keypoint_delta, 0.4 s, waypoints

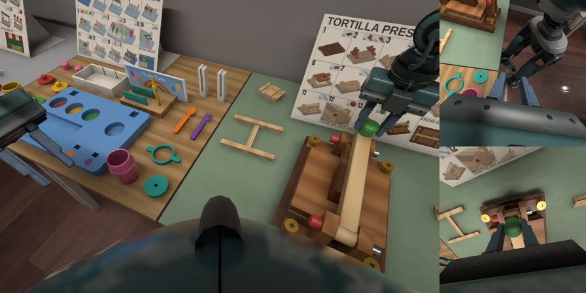R 334 345 337, 0 100 1, 87 0 -49, 34. L -262 290 187, 64 67 -37, -49 -1 -87, 31. Base. Head 0 51. Camera 497, 0 78 63, 100 0 0

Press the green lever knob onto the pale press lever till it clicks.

R500500500489500506510500494 L500500500 B500500500
